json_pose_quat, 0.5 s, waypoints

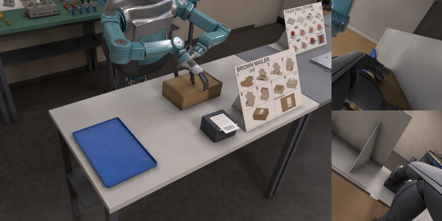R 584 -68 107, 24 18 -95, 97 -12 22, 78, tips 15 -1 124, 21 92 125, 4 92 125. L 426 -15 64, 18 -28 -94, 22 95 -24, 73, tips 15 -3 124, 21 -91 125, 4 -90 125. Base. Camera 1386 -1089 905, -57 56 -60, 67 74 6
{"right": {"position": [0.584, -0.068, 0.107], "rotation": [0.013, 0.731, 0.665, 0.151], "gripper": 0.078, "thumb": [0.015, -0.001, 0.124], "index": [0.021, 0.092, 0.125], "middle": [0.004, 0.092, 0.125]}, "left": {"position": [0.426, -0.015, 0.064], "rotation": [0.106, 0.100, 0.980, -0.132], "gripper": 0.073, "thumb": [0.015, -0.003, 0.124], "index": [0.021, -0.091, 0.125], "middle": [0.004, -0.090, 0.125]}, "base": [0.000, 0.000, 0.000]}

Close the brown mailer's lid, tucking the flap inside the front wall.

{"right": {"position": [0.586, -0.068, 0.099], "rotation": [0.041, 0.726, 0.664, 0.175], "gripper": 0.072, "thumb": [0.015, 0.005, 0.125]}, "left": {"position": [0.426, -0.016, 0.064], "middle": [0.003, -0.090, 0.125]}}
